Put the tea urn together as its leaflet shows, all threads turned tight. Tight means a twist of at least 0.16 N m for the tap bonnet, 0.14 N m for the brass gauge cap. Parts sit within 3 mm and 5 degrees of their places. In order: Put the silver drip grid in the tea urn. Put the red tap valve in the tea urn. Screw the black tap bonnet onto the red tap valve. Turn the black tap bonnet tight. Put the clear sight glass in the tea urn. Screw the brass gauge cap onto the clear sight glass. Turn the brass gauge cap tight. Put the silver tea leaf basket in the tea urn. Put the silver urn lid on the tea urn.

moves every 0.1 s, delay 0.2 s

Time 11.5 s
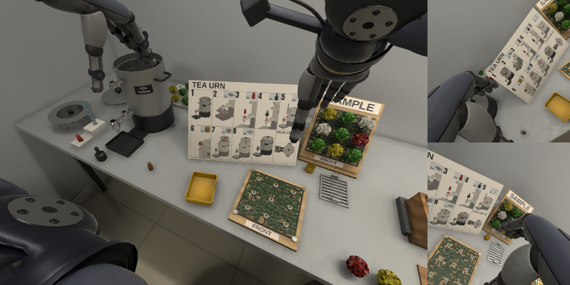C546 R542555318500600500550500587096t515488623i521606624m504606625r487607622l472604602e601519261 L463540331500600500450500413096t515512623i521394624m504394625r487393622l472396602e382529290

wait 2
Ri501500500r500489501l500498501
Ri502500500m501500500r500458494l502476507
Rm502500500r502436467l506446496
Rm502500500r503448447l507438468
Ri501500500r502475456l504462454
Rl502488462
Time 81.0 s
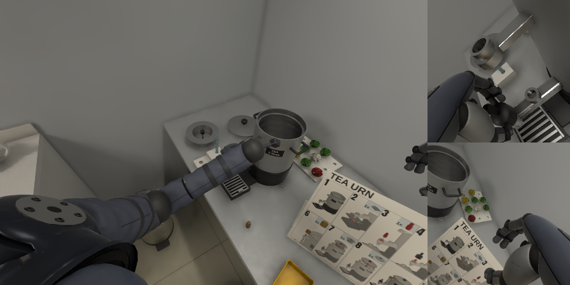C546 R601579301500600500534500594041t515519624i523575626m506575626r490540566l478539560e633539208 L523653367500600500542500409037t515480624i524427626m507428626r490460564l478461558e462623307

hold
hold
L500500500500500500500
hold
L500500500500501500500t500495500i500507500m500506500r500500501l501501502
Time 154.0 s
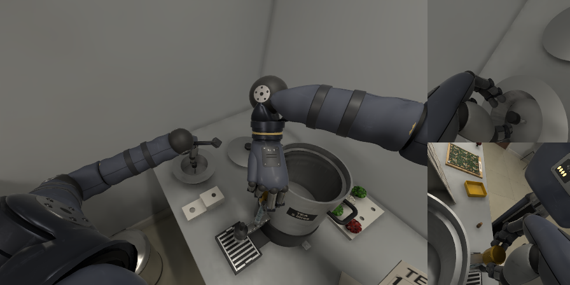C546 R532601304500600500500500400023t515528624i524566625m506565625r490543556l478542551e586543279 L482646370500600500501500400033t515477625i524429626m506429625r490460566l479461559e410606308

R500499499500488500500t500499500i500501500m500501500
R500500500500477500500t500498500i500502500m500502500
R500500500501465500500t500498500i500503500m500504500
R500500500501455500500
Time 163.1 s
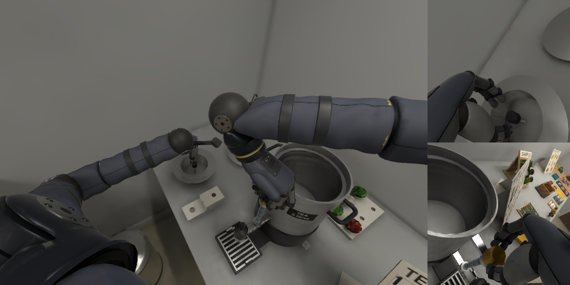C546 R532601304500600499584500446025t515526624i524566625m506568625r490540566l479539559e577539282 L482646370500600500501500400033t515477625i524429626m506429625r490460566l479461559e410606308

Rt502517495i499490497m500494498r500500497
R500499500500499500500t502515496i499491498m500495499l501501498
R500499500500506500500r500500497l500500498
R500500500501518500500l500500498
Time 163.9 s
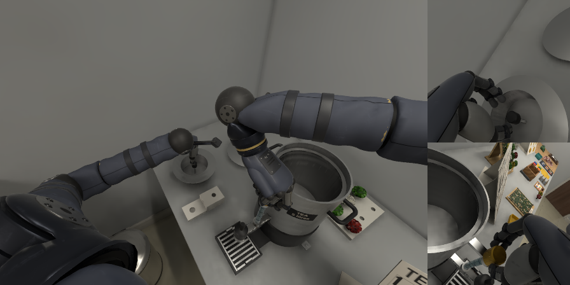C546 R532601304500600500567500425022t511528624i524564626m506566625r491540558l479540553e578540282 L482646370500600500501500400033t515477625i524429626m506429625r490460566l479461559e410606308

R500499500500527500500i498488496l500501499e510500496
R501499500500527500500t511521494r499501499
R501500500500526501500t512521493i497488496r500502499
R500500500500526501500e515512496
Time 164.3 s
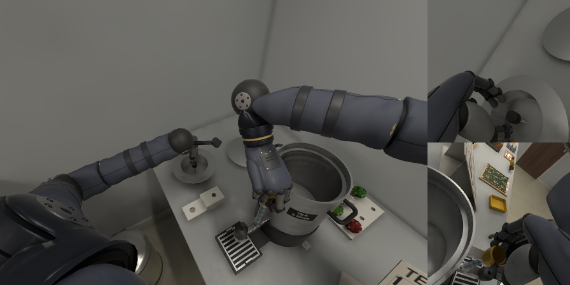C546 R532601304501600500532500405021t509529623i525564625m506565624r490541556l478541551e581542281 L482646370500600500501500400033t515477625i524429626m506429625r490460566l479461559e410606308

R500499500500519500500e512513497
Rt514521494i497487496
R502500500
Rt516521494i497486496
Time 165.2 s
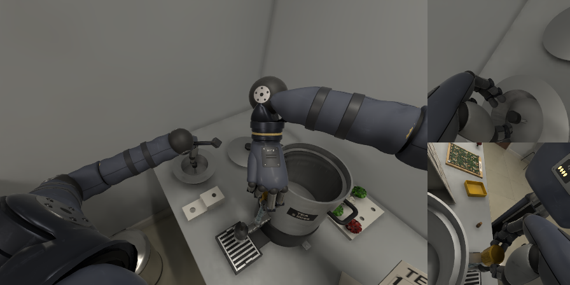C546 R532601304500600500501500400020t510530623i524565626m506563624r490543556l478542551e587546280 L482646370500600500501500400033t515477625i524429626m506429625r490460566l479461559e411606308

R504500500501515500500
R505500500501516500500
R506500499500512500500t517523491i497482494m500497499
R505500499
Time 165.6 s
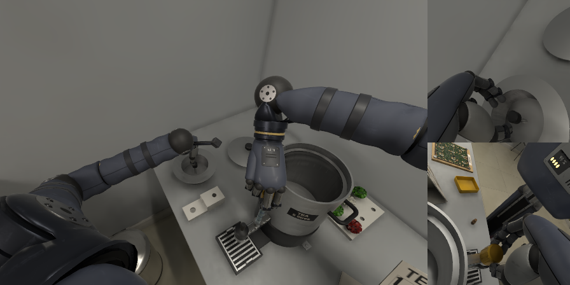C546 R532601304500600500487500401018t511530623i524566625m506561623r490543556l478542551e589546278 L482646370500600500501500400033t515477625i524429626m506429625r490460566l479461559e411606308

R504500499
hold
R502500499500500500500
hold
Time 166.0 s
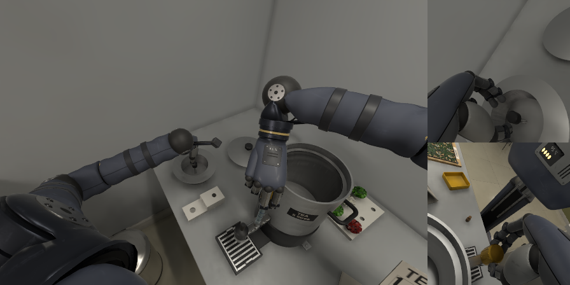C546 R532601304499600500476500403020t513529624i525566625m506562623r490543556l478542551e591546277 L482646370500600500501500400033t515477625i524429626m506429625r490460566l479461559e411606308

R502500499
hold
hold
R501500499
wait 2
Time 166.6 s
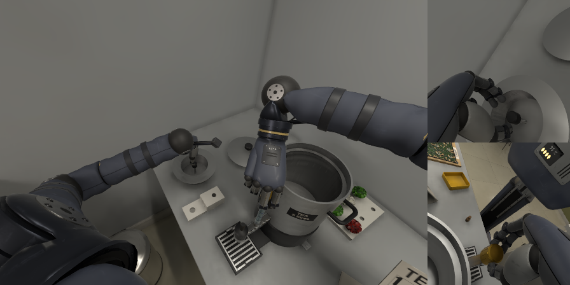C546 R531601304499600500476499403020t514529624i525566626m506562623r490543556l478542551e591546278 L482646370500600500501500400033t515477625i524429626m506429625r490460566l479461559e410606308

Ri495481493
R502500499t509515496i497488497m500498500
R504500498500498500500t501503500i500498500m500499500
R505500498500493499500t500499500i502501500m500502500
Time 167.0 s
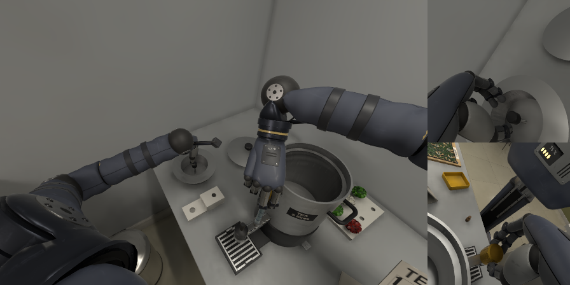C546 R531601305499600500476499403020t514529624i525566626m506561623r490543556l478542551e590546278 L482646370500600500501500400033t515477625i524429626m506429625r490460566l479461559e410606308

R505500499501485499500t500498500i501502500m500503500
R504501499501475500500t501497500i500504500m500504500
R502501499500463500500m500502500
R500500500500455500500t501498499m500501499
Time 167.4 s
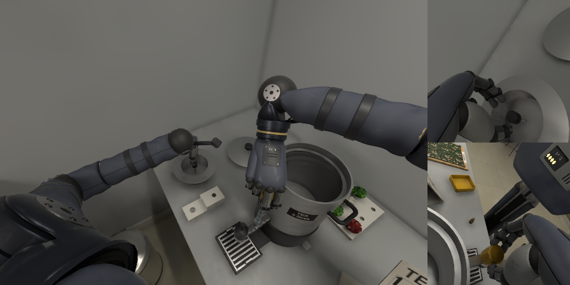C546 R532601304500600500487500401025t513526624i526567626m506564624r490543556l478542551e589546278 L482646370500600500501500400033t515477625i524429626m506429625r490460566l479461559e410606308

R499499500500453500500m500501499e479490507
R499499500500456499500e482484504
R500500500500466499500
R501500499500478500500e495491500
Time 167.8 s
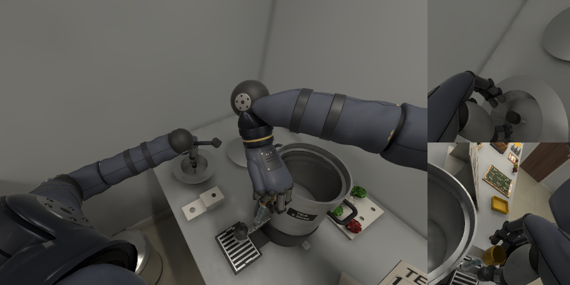C546 R532601304499600500549500413030t514524624i525571626m506567623r490543556l478542551e581544282 L482646370500600500501500400033t515477625i524429626m506429625r490460566l479461559e410606308

R501500500500489500500t500501500
Rt500500501m500500501r500498502l500499501
Rt501500501i499500500m500501502r500499504l501497503
Rm501502502r500497505l500498505
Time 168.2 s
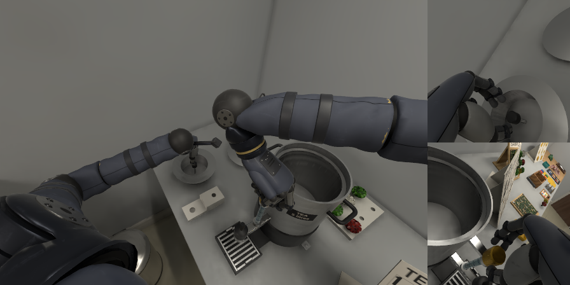C546 R532601304500600500577500436030t514524623i525571626m506567623r490543556l478542551e577539282 L482646370500600500501500400033t515477625i524429626m506429625r490460566l479461559e410606308

Rt501504500i499492499m501497501r500499508l501499507
hold
Rt500504500m500495500
Rt500502500i499499500m500499500l500500501
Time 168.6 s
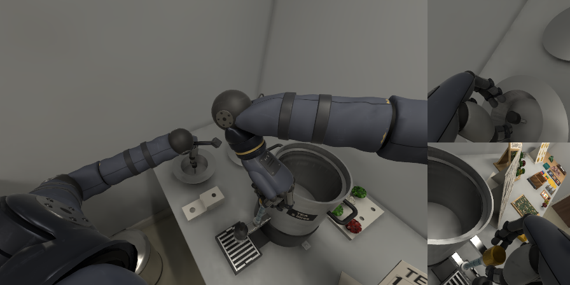C546 R532601304500600499577500436030t515524624i524569626m506568625r490540562l478539556e577539282 L482646370500600500501500400033t515477625i524429626m506429625r490460566l479461559e410606308

Rt501513497i498494498m499494497r500500499l500500499
Rt502523493i498489497m499490496r500500497l500500497
R500500500501504500500t503527490i498486495m499487494
R500500499501513500500r500500497
R500500499500524500500t503526490i498485495m500486494r500500497l501501498
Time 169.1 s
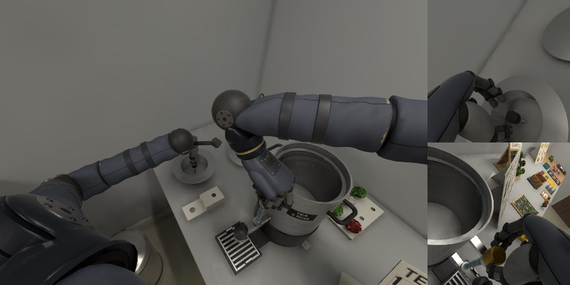C546 R532601304500600499577500436023t515527624i524565625m506565625r490540564l479539558e577539282 L482646370500600500501500400033t515477625i524429626m506429625r490460566l479461559e410606308

R500499499500535501500t505526491m500486495l501501498
R500499499500542501500t507526491r500500497l501501498
R499499499500545500500t510526491i496487496l500500498
R497499499500542500500t511527491m499485494r500501497l500500498e520508493
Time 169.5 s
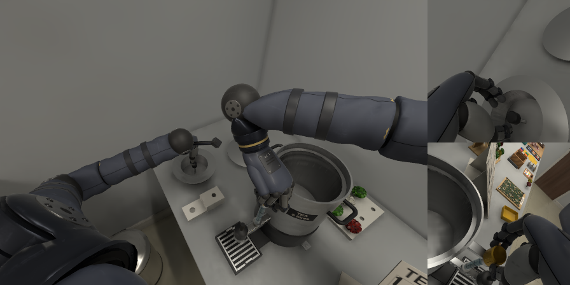C546 R532601304500600500551500414021t509528623i525563625m506565625r490540561l479540555e580541281 L482646370500600500501500400033t515477625i524429626m506429625r490460566l479461559e410606308

R499500500500533501500t514527491l500500498
R500500500500523501500
R501499500500511500500t515526491i497485495m499489495r499501499l500501499
hold
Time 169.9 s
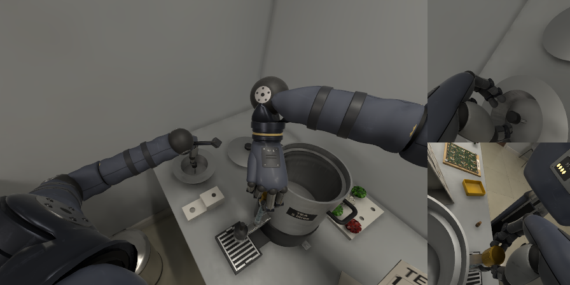C546 R532601304500600500493500400019t507529623i524564626m506563625r490541558l479540553e588544279 L482646370500600500501500400033t515477625i524429626m506429625r490460566l479461559e410606308

Rt516526490i497484494m500492496r500501499l500501499
R504500500
L501502499
L501508499
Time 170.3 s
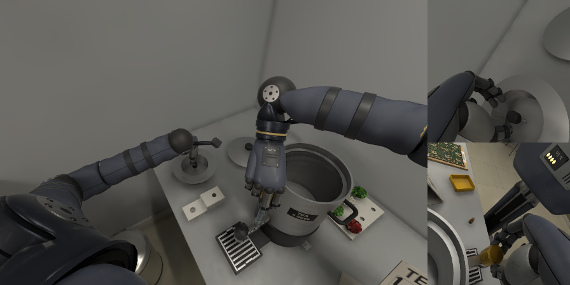C546 R532601304500600500483500401017t509530623i524565626m506560623r490542557l478541551e589544278 L482646370500600500501500400033t515477625i524429626m506429625r490460566l479461559e411606308

Rt516526490i497482493m500493497r499501499 L502514499
L502519500
L501520500
Rt517526490 L501514499
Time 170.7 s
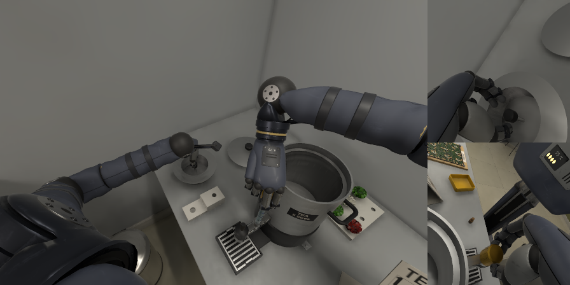C546 R531601304500600500483500401017t510530623i524565626m506560623r490543556l478542551e590545278 L482651370500600500501500400033t515477625i524429626m506429625r490460566l479461559e411607307

L501507499
hold
hold
Rt518526490m499494498
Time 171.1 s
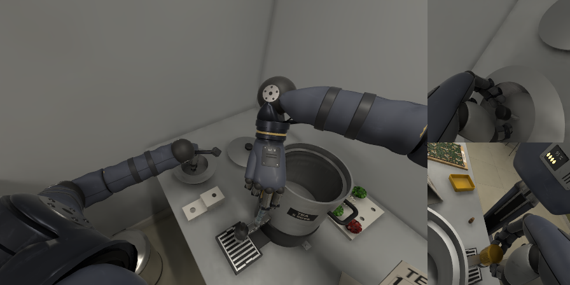C546 R531601304500600500483500401018t510530623i524565625m506560623r490543556l478542551e590545278 L482656370500600500501500400033t515477625i524429626m506429625r490460566l479461559e412609305

hold
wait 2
L503499500
hold
hold
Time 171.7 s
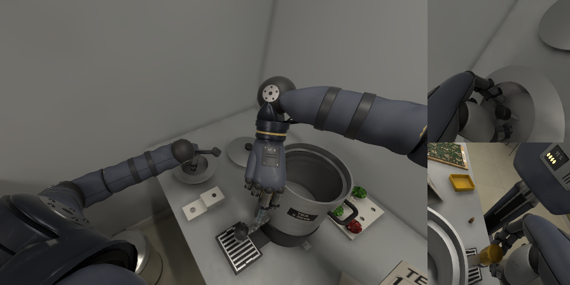C546 R531601304500600500484500401017t511530623i524565625m505559623r490543556l478542551e590545278 L482656370500600500501500400033t515477625i524429626m506429625r490460566l479461559e412609305

Rt518527489i497480493m500496499 L502499499
hold
Lt500497500i500504500m501502500
Lt500494500i500506500m501504500
Li500506500m500504500
Lt500495500i500507500m500505500
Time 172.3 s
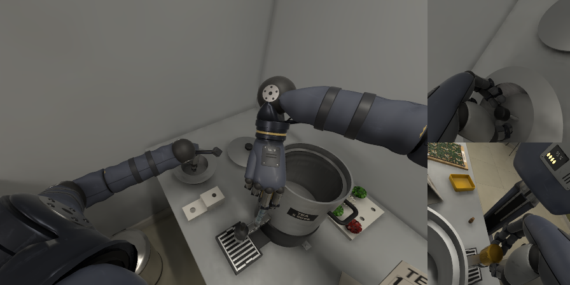C546 R531601304500600500484500401017t511530623i524565626m505559624r490543556l478542551e590544278 L483656370500600500501500400032t515477625i524430626m506429625r490460566l479461559e412609305

Lt500495500i500507500m500505500
Li500507500
Lt500500499m500505500
Lt500501499i499501499m500505500
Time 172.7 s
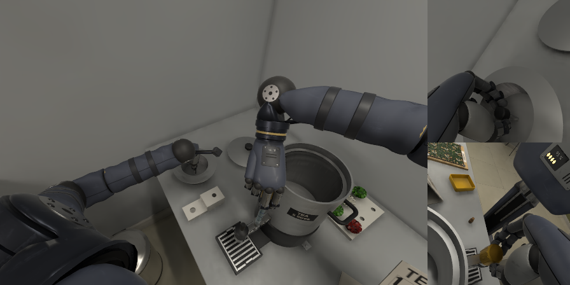C546 R531601304500600500484500401017t511530623i524565626m505559624r490543556l478542551e590544278 L483656370500600500501500400019t515471625i524438626m506435625r490460566l479461559e412609305

Li499501499m500505500
Lt500495499i499505499m500500499
L501500499t501486497i499508498m500502498r500500498l500499499
Lt501482495i499510497m499504497r500500497l501500497
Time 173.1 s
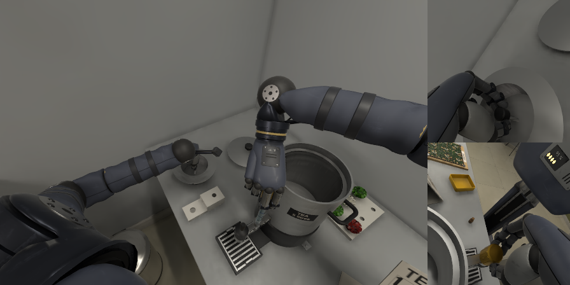C546 R531601304500600500484500401017t511530623i524565626m505559624r490543556l478542551e590544278 L483656370500600500501500400017t515472624i524440626m507440626r490460566l479461559e412609305

Lt501484496l501499497
Lm499505498r500500497
Ri497479492m500497499 Lt502485496m500506498r500500497l501499498
Ll500500498
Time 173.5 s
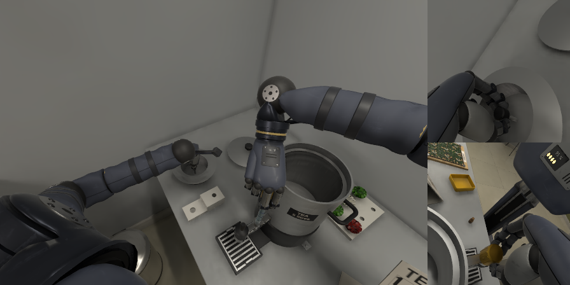C546 R531601304500600500484500401017t511530623i524565626m505559624r490543556l478542551e589545278 L483656370500600500501500400014t514469624i525442626m506439624r490460563l479461557e412609305

Lr500500497l500500498
R502500499500500500500 Lt502484495i497509497l500500498
Lr500499497l500499498
Lt503484495l500499498
Rt515525490m501495497
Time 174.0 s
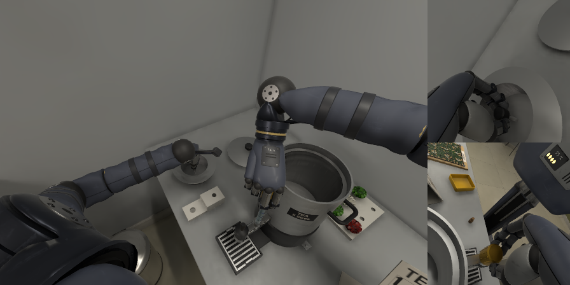C546 R531601304499600500484500401017t511530623i524565626m505559624r490543556l478542551e589545278 L483656370500600500501500400013t514469624i525442626m506439625r490460560l479460554e412609305

Lr499499498l500499498
hold
R506500499t509514496i498488497m500499500
Rt501501500i500499500m500501501 Lt503483495i498510496m500507497r500498499
